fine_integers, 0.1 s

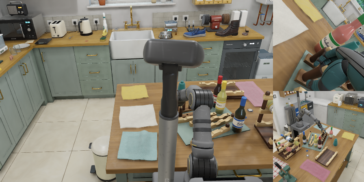R 607 24 66, 0 0 -100, 100 8 0, 33, tips 13 17 104, 20 62 105, 5 62 105. Base. Camera -539 232 908, 86 2 -51, 0 -100 -4
60708,2433,6571,21304,23089,31,3280,1289,1654,10411,2012,6187,10513,526,6201,10511,0,0,0

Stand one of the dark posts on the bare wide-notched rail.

60712,2438,6594,21305,23082,38,2578,1289,2154,10411,2012,5687,10513,526,5651,10511,5,2,0
